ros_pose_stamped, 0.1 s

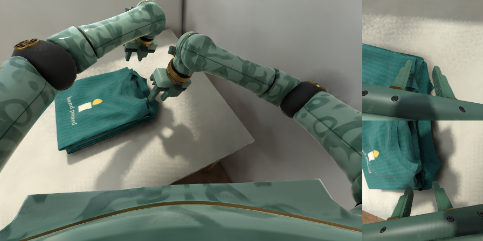R 451 62 910, 1 55 -84, 38 -78 -50, 39. L 659 165 910, 26 49 -83, 41 -84 -37, 40. Base. Camera 148 -3 1310, 46 -2 -89, -5 -100 0
right_pose: {position: {x: 0.4511, y: 0.0625, z: 0.9103}, orientation: {x: -0.941, y: -0.186, z: -0.062, w: 0.277}}
right_gripper: {position: 0.0391}
left_pose: {position: {x: 0.6589, y: 0.1648, z: 0.9104}, orientation: {x: -0.941, y: -0.172, z: -0.178, w: 0.229}}
left_gripper: {position: 0.0404}
base: {forward: 0.0000, left: 0.0000, turn_left: 0.000}

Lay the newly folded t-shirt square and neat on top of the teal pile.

right_pose: {position: {x: 0.4513, y: 0.0635, z: 0.9099}, orientation: {x: -0.940, y: -0.186, z: -0.062, w: 0.278}}
left_pose: {position: {x: 0.6577, y: 0.1650, z: 0.9100}, orientation: {x: -0.941, y: -0.172, z: -0.176, w: 0.232}}
